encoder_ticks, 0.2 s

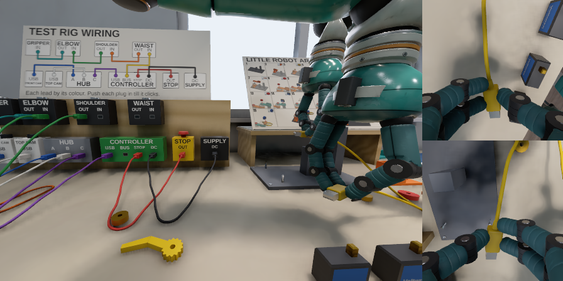R joints 96 71 -49 100 97 -100 -129, 519 -231 144, 0 10 -99, -100 -1 0, 8, tips 0 -12 143, 12 13 145, -12 14 146. L joints 130 7 -83 76 104 -88 110, 369 -181 83, -1 11 -99, -97 -25 -2, 8, tips 0 12 144, 12 -12 146, -12 -13 147. Torso joints 390. Base. Head 0 9. Camera 189 0 173, 99 0 -16, 0 -100 0
3137,2859,1493,3186,3154,907,586,8,0,-12,143,12,13,145,-12,14,146,3530,2130,1104,2914,3229,1045,3299,8,0,12,144,12,-12,146,-12,-13,147,390,0,0,2048,2048,2153

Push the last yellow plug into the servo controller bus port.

3172,2859,1486,3168,3174,886,584,0,0,3,136,12,0,140,-12,0,140,3569,2143,1134,2899,3263,1007,3287,0,0,-6,135,12,2,140,-12,4,140,390,0,0,2048,2049,2153
